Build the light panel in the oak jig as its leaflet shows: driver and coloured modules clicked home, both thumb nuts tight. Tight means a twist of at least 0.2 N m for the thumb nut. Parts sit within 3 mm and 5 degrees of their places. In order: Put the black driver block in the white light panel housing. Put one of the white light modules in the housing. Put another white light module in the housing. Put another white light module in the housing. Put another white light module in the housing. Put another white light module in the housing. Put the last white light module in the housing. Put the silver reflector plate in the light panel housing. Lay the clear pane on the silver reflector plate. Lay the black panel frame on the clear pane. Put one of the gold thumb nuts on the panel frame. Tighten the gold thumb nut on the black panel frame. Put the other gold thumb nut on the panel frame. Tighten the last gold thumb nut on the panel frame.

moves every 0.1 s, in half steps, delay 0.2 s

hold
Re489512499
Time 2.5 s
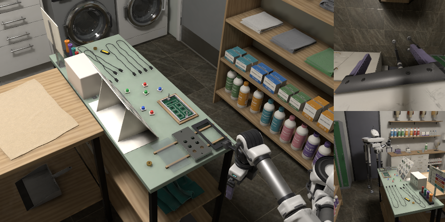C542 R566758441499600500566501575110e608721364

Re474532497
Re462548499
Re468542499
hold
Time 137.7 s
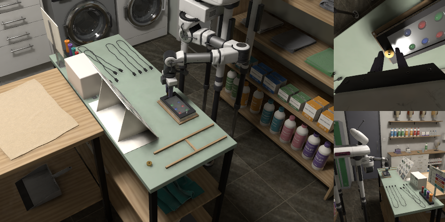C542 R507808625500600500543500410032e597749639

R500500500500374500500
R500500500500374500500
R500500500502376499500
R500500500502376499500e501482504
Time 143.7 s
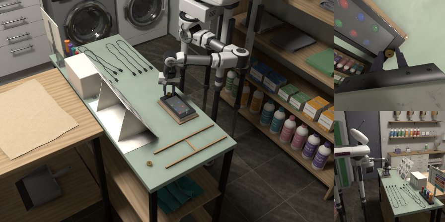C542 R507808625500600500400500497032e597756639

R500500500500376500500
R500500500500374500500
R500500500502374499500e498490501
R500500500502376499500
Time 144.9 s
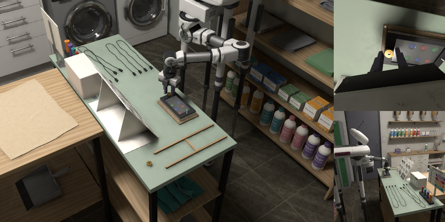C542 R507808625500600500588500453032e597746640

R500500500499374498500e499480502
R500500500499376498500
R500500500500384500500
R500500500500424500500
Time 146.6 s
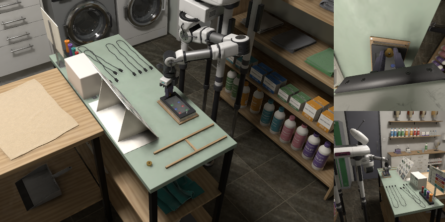C542 R507808625500600500559500581024e596738641

R500500500500610500500
R500500500501624502500e505530496
R500500500501624502500
R500500500499624502500
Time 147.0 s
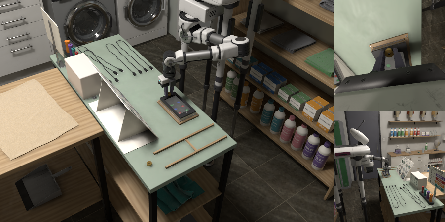C542 R507808625500600500592500540024e596741640

R500500500499626502500
R500500500499626502500
R500500500501624502500
R500500500501624502500
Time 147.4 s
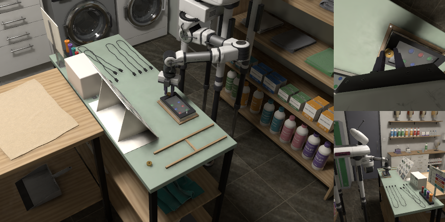C542 R507808625500600500589500455024e596745639

R500500500501624502500
R500500500501626502500e499522498
R499500498501626502500
R499500498500626500500
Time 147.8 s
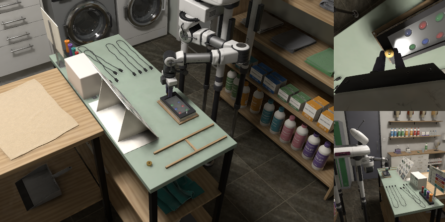C542 R507808625500600500524500403024e597749639

R502500499500624500500
R502500499500624500500
R502500499501624502500
R502500499499626502500
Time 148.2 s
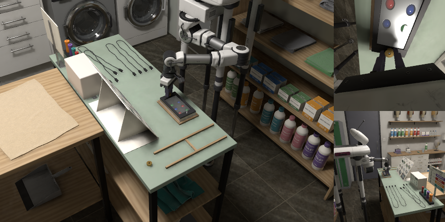C542 R507808625500600500441500420024e596753639

R499500498498626501500
R499500498498624501500
R499500498498624501500e499518498
R502500499500624500500
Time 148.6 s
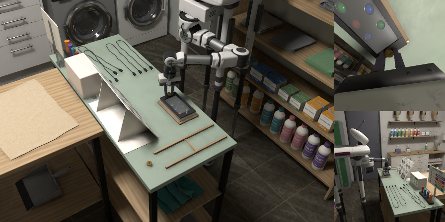C542 R507808625500600500400500494024e597755639

R502500499500626500500
R500500500501626502500
R500500500501600502500
R500500500500552500500
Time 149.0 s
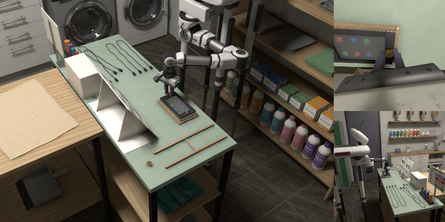C542 R507808625500600500431500573024e596758638

hold
hold
R500500500500500500510
R500500500500500500508
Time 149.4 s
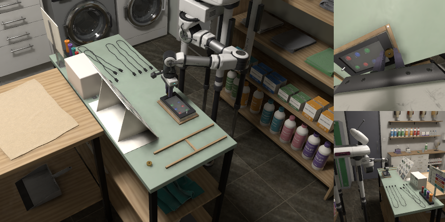C542 R507808625500600500459500591024e596759638

hold
hold
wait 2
R500500500500492500500
R500500500500452500500
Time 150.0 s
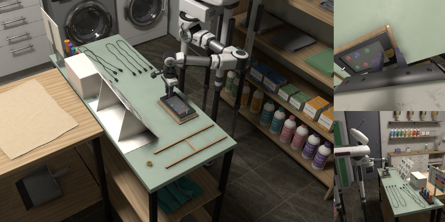C542 R507808625500600500459500591032e596759638

R500500500500408500500
R500500500500382500500e502494501
R502500499500376500500
R500500500500374500500
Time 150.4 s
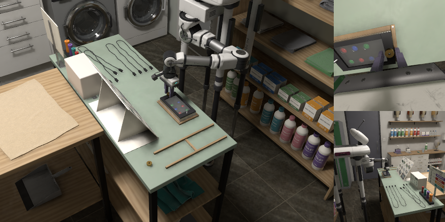C542 R507808625500600500433500574032e596758638

R500500500500374500500
R500498500502376499500e502490501
R500498500502376499500
R500500500502374499500
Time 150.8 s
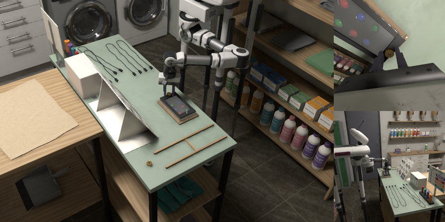C542 R507808625500600500400500496032e597756639

R500502500499374498500
R500500500499376498500e500492500
R500500500500376500500
R500500500500376500500
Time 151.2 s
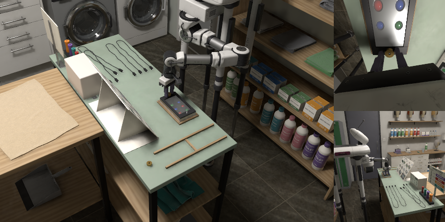C542 R507808625500600500439500421032e597753639

R500500500502374499500
R500500500502374499500
R500500500500374500500
R500500500499376498500
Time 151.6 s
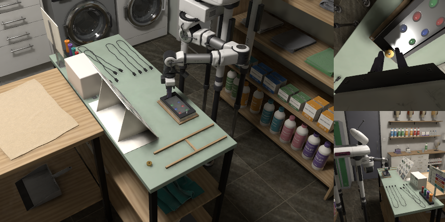C542 R507808625500600500521500402032e597751639

R500500500499376498500e498486501
R500500500500376500500
R500500500500376500500
R500498500502376499500
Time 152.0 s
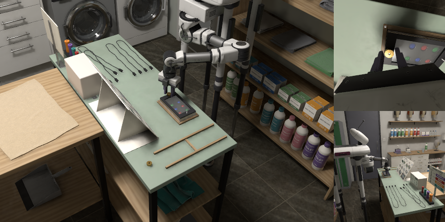C542 R507808625500600500588500453032e596746639

R500500500502374499500
R500500500500374500500e497482503
R500500500499384498500
R500500500500424500500
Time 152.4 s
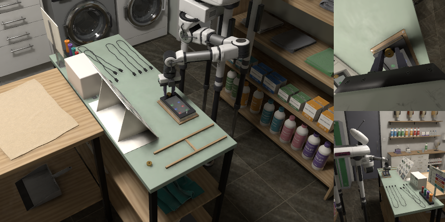C542 R507808625500600500593500537032e596742640

R500500500500468500500
hold
hold
hold
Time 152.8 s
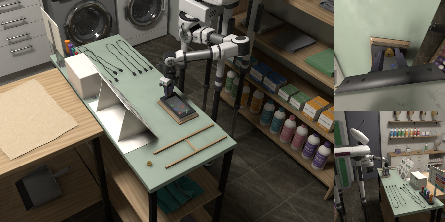C542 R507808625499600500559501581032e596740641

R500500500500500500468
hold
hold
hold
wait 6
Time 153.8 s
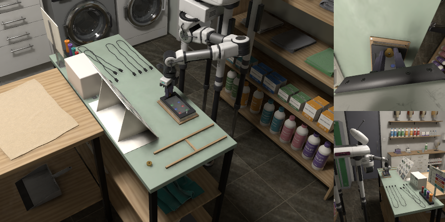C542 R507808625500600500559501581023e596739641

R500500500500526500500
R500500500500574500500
R500500500500610500500
R500500500500622500500
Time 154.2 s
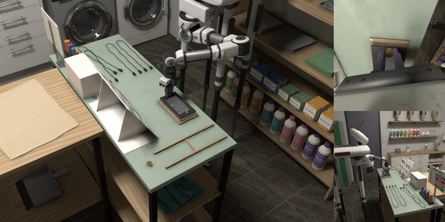C542 R507808625500600500568500573022e596740640

R500500500500624500500
R500500500501626502500e503528497
R500500500501626502500
R500500500501624502500
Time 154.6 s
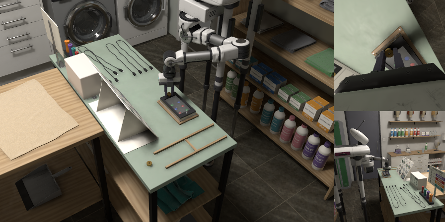C542 R507808625500600500600500497022e596743640

R500500500499624502500
R500500500499626502500
R500500500501626502500
R500500500501624502500
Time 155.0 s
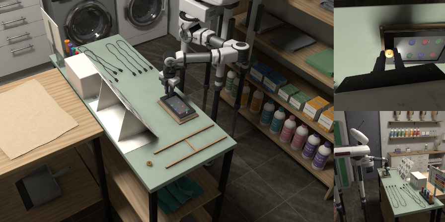C542 R507808625500600500562500422022e596748639

R499500498501624502500
R499500498501626502500
R500500500500626500500e501522498
R502500499500624500500
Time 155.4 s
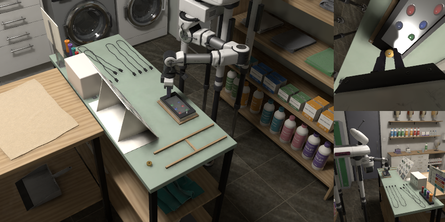C542 R507808625500600500480500402022e597751639

R502500499500624500500
R499500498499626502500
R499500498499626502500
R499500498499626502500
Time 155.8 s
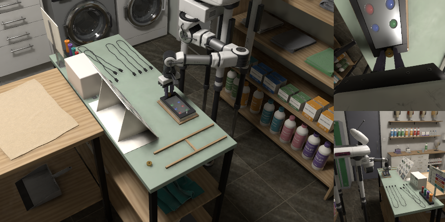C542 R507808625500600500412500452022e596755638

R502500499498624501500
R502500499498624501500
R500500500500626500500
R499500498500626500500
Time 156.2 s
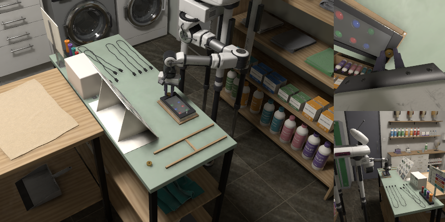C542 R507808625500600500407500537022e596757638

R499500498501600502500
R500500500501552502500
hold
hold
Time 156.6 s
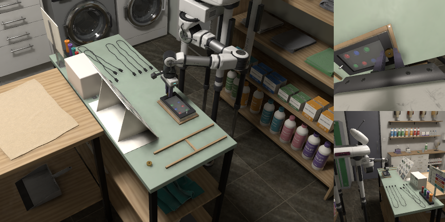C542 R507808625500600500458500591022e596759638

R500500500500500500510
hold
hold
hold
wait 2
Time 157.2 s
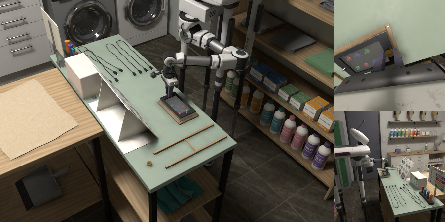C542 R507808625500600500460500592022e596759638

R500500500500492500500
R500500500500452500500
R500500500500408500500e498498501
R500500500500382500500
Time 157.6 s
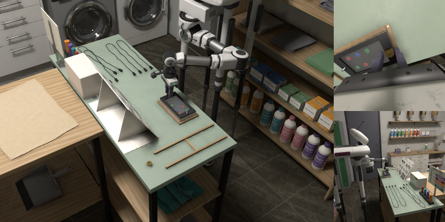C542 R507808625500600500458500591032e596759638

R500500500500376500500
R502500499502374499500
R500500500502374499500
R500500500502374499500e502492501
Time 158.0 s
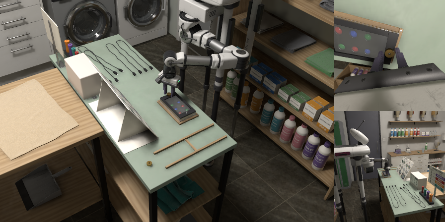C542 R507808625500600500408500540032e597757638

R500500500499376498500
R500500500499376498500
R500500500500376500500
R500500500500374500500e501492502
